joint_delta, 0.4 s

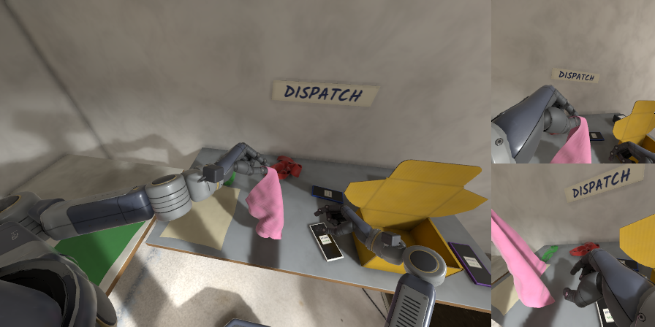R joints 60 3 -31 108 66 -82 -5, 444 -163 174, 9 81 -58, 98 1 18, 17, tips 15 24 124, 15 69 125, 6 43 74, -10 40 66, -21 39 60. L joints 60 78 -89 132 18 -40 112, 452 24 371, 32 -79 -52, -91 -9 -41, 0, tips 14 -39 125, 16 -53 126, 7 -45 63, -10 -43 56, -22 -42 51. Torso joints 616. Base. Head 10 42. Camera 115 15 684, 73 13 -67, 17 -98 0

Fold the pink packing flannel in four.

R501494501491509503494499t500500501i500500500m500500500r500500500l500499500 L499508506499505505500500t502485495i502515494m500500500r500500500l500500500
